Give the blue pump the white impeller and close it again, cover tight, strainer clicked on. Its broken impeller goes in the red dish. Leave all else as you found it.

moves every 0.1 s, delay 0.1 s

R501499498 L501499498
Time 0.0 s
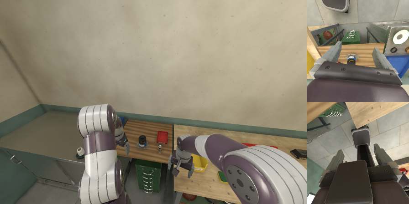C531 R538652324500600500591500459094e549551272 L450655358500600500409500541094e462550309 E524530

B501504502
B503513509
B507526517
B510538525
L494502504 B512549532
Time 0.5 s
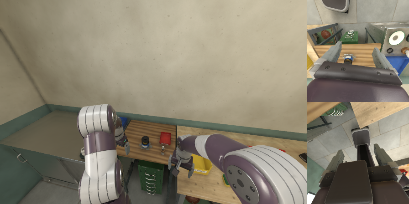C530 R537652324500600501591500459094e548551272 L449654358499600501409499541094e462550310 E524530

B513556537
B514560540
B514560540
B513558538
B512553535
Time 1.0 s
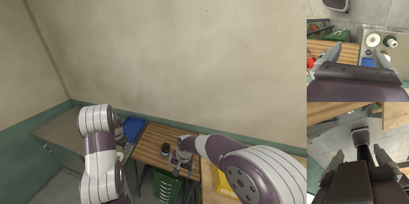C531 R538652323501600500591499459094e552551269 L450655358500600500409500541094e466550307 E524530

B510543529
B508533522
B505520513
B504508505
B511503501
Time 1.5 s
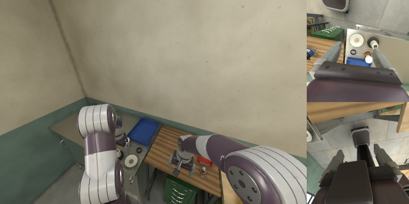C531 R539652323501600500591499459094e552551270 L451655357500600500409500541094e465550307 E524530

B525504500
B540507500
B549509500
B553511500
B550511500
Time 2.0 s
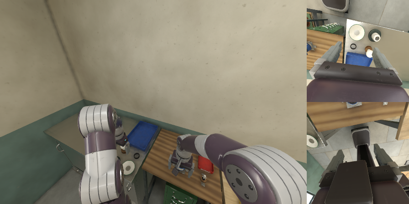C531 R538653324500600500591500459094e549551271 L450655359500600500409500541094e461550307 E524530

B541508500
B526505500
B510502500
hold
hold
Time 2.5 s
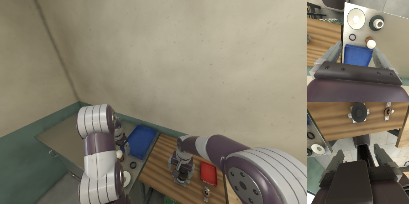C531 R537653322500600500591500459094e548550269 L449655356500600500409500541094e461550306 E524530

hold
hold
hold
hold
hold
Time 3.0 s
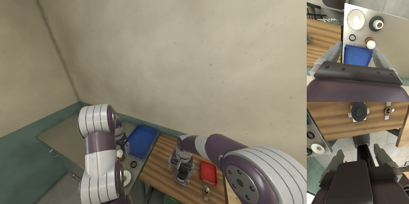C531 R538653324500600500591500459094e549551271 L450655358500600500409500541094e462550308 E524530

hold
hold
hold
E491510
E470535
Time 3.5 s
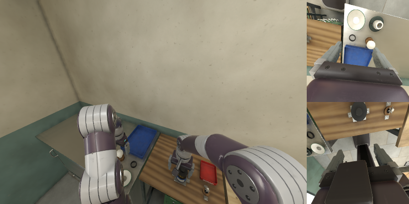C531 R538652324501600500591500460094e549551272 L449655358500600500409500541094e462550309 E523530

E443566
E422589
E419593
E435575
hold
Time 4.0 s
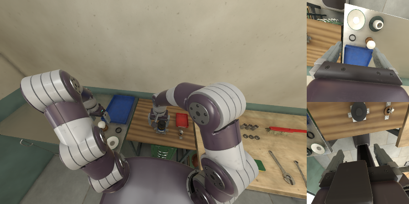C551 R507645333500600500599500489094e533544288 L412648339500600500401500511094e439543296 E505551

hold
hold
hold
hold
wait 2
R507502501500500500460 L508500501500505500460
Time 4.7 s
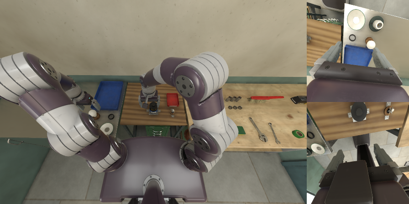C558 R497643335500600500600500499094e528542292 L403646332500600500400500502094e433541292 E500557

R514505503500500500460 L516502503500512500460
R525510508500500500460 L530504507500523500474
R534514512500500500474 L541506510500533500500
R542518514 L549508513500543500500
R545520515 L552510514500549500500
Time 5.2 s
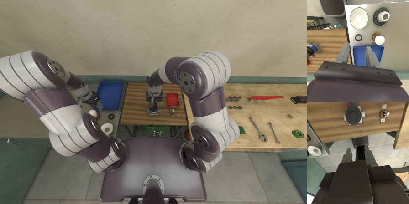C558 R506647338500600500600500499028e531543295 L414648335500600500405500532048e438541293 E500557

R546520516501500500500 L553510514501552499500
R545520516 L553510513501553499500
R545520515 L552509513500553499500
R546520516 L553509514500553499500
R546520516 L553510514500552499500
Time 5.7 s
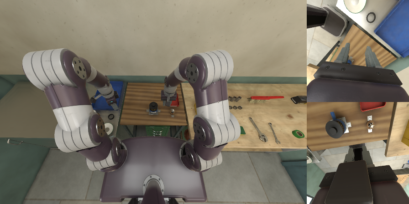C558 R529658347500600500600500499028e539547305 L440653342499600500468500595048e448542299 E500557

R546520516501499499500 L553510514500551499500
R546520517 L553510514500551499500
R545520516 L553510514500551498500
R542519515 L552510514500549498500
R538517513 L552510514500549498500
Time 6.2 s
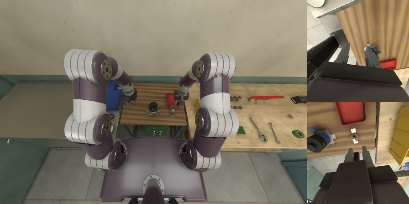C558 R552669355500600500600500500028e551555315 L468659349499600499557501582048e461547307 E500557

R529512510 L552512514501548499500
R518507506 L551514514501546499500
R508503502 L549517514500541499500
R502500500500500500500 L545521513500535498500
L534523509501525498500
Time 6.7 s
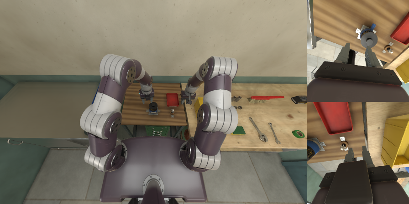C558 R565675360500600500600500500028e558561320 L494666357498600499599502513048e476557315 E500557

L521522505501516499500
L510517503500508499500
L504511501500503499500
L500505500
hold
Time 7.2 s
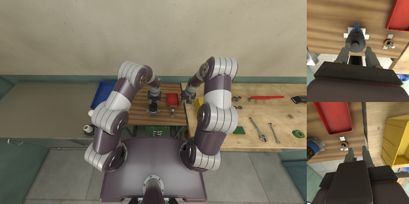C558 R565675360500600500600500500028e559561320 L505676360499600499599500486048e484566319 E500557

R499499499
hold
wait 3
R498498498 L499499498
hold
L499498498
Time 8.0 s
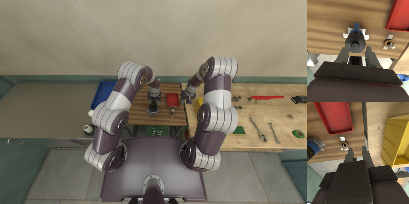C558 R565675360500600500600500500028e559561320 L505676360500600500599500486048e484567320 E500557

hold
L499499499
L498500499
L496502497
L493505496500499500500
L494509497
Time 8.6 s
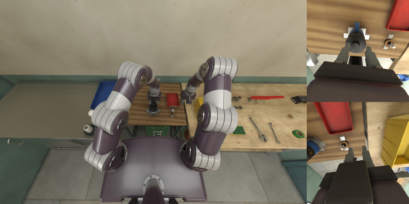C558 R565675360500600500600500500028e558561320 L505677359500600500599500486048e484566320 E500557

L497513498
L499513498
L499509498
L499504499
hold
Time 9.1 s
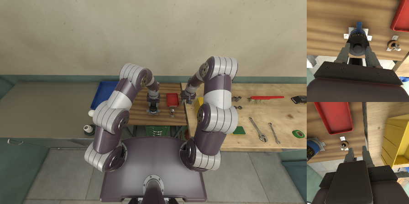C558 R565675360500600500600500500028e558561320 L503683359500600499599500487048e484570321 E500557

hold
hold
hold
L499499499501500500468
hold
hold
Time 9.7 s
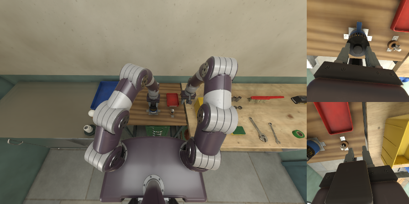C558 R565675360500600500600500500028e559561320 L503683359500600500599500487034e484570322 E500557

hold
L500497499
L500493499
L500489499
L500483499
L497480497500499500500
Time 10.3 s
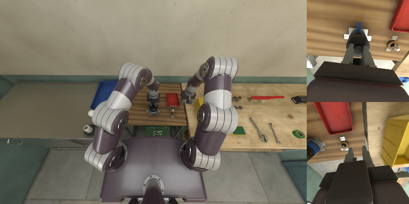C558 R565675359500600500600500500028e558561319 L503680359500600501599500487027e484569320 E500557

L494475498
L483475500499496500500
L466481500499491500500
L452490499500488500500
L446498498500486500500
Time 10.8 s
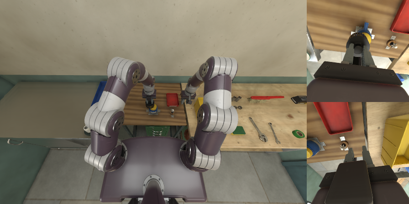C558 R565675360500600500600500500028e558561320 L494670359500600500600500496027e478560317 E500557

L451511498500487501500
L463526499500490501500
L477541499500494501500
L489550499
L497547499
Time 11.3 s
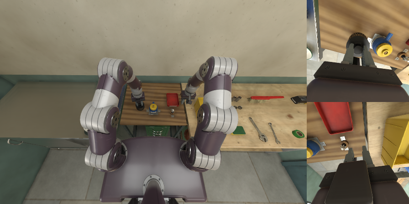C558 R565675360500600500600500500028e559561320 L475682359500600500599500513027e467564323 E500557

L499535499501499500500
L500523498
L500514498
L500507498
hold
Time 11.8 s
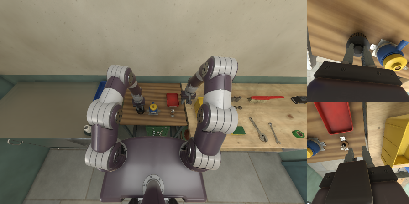C558 R565675360500600500600500500028e559561320 L475697359500600500599500514027e468576329 E500557

L500500499
hold
hold
L499500499
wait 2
L499500499500500500540
L499500499500500500540
L500500499500500500536
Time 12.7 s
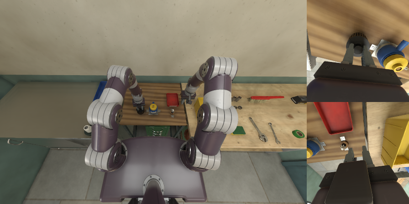C558 R565675360500600500600500500028e559561320 L474697359500600500599500514038e468577330 E500557

L500499499
hold
hold
L500496499
L500490499
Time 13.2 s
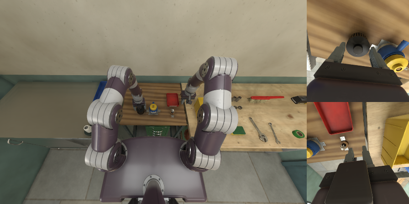C558 R565675360500600500600500500028e559561320 L474697359500600500599500514074e468577330 E500557

L501479499
L503467499500501500500
L512465499500504500500
L526473500500508500500
L539484500499511500500
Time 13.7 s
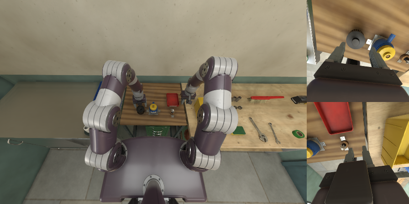C558 R565675360500600500600500500028e559561320 L478684359500600501599500510074e469568325 E500557

L548493500499513500500
L548502500500512500500
L542510499500511499500
L530516499500508499500
L514521499
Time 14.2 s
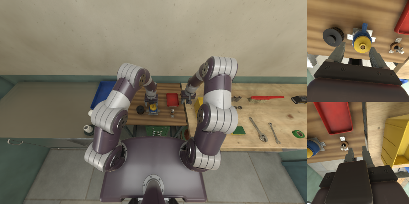C558 R565675360500600500600500500028e558561320 L501684359499600500599501489074e482570322 E500557

L504520499
L500515499
L499508499
hold
hold
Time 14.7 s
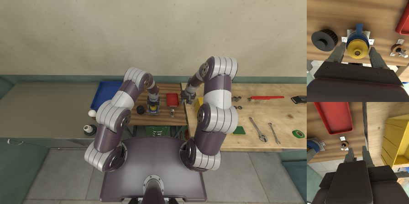C558 R565675360500600500600500500028e559561320 L503692359500600500599500488074e486577324 E500557

hold
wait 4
L499499499500500500473
hold
hold
hold
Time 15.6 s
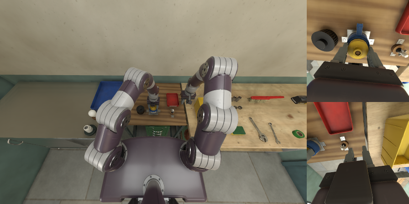C558 R565675360500600500600500500028e559561320 L503692359500600500599500488058e486577324 E500557

L500500499500493500500
L500499499500481500500
L500499499500466500500
L500499499500454500500
L500499499500447500500
